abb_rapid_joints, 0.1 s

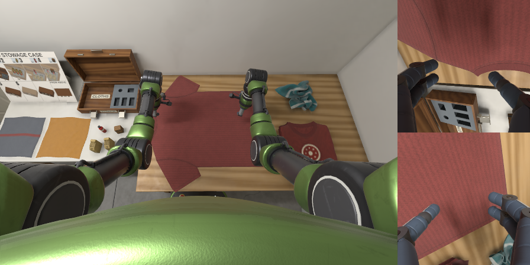R joints 3 22 66 7 -109 9, 601 -230 134, 31 0 -95, 93 -22 30, 71, tips 0 -45 145, 12 44 146, -12 44 146. L joints -3 20 67 -9 -108 -12, 598 214 133, 32 0 -95, -91 26 -31, 74, tips 0 46 146, 12 -45 147, -12 -45 147. Torso joints 816. Base. Head 0 68. Camera 94 0 997, 37 0 -93, 0 -100 0
T_ROB_R: MoveAbsJ [2.8,21.6,65.7,7.5,-108.6,9.4], vmax, fine, tool0;
T_ROB_R: g_MoveTo 71.4;
T_ROB_R: Set_thumb [0.0,-44.8,145.5];
T_ROB_R: Set_index [11.5,43.7,146.5];
T_ROB_R: Set_middle [-11.5,43.7,146.5];
T_ROB_L: MoveAbsJ [-2.9,20.5,67.3,-9.1,-107.9,-12.0], vmax, fine, tool0;
T_ROB_L: g_MoveTo 74.1;
T_ROB_L: Set_thumb [0.0,46.0,145.9];
T_ROB_L: Set_index [11.5,-45.2,146.9];
T_ROB_L: Set_middle [-11.5,-45.1,146.9];
Set_torso [816.3];
Set_base [0.0,0.0,0.0];
Set_head [-0.1,67.9];

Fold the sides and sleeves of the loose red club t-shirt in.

T_ROB_R: MoveAbsJ [5.4,17.1,71.3,12.2,-106.1,14.3], vmax, fine, tool0;
T_ROB_R: g_MoveTo 52.5;
T_ROB_R: Set_thumb [0.0,-34.9,145.5];
T_ROB_R: Set_index [11.5,34.4,146.5];
T_ROB_R: Set_middle [-11.5,34.4,146.5];
T_ROB_L: MoveAbsJ [-5.0,14.9,74.1,-14.7,-105.0,-18.8], vmax, fine, tool0;
T_ROB_L: g_MoveTo 54.2;
T_ROB_L: Set_thumb [0.0,35.0,145.9];
T_ROB_L: Set_index [11.5,-33.7,146.9];
T_ROB_L: Set_middle [-11.5,-33.7,146.9];
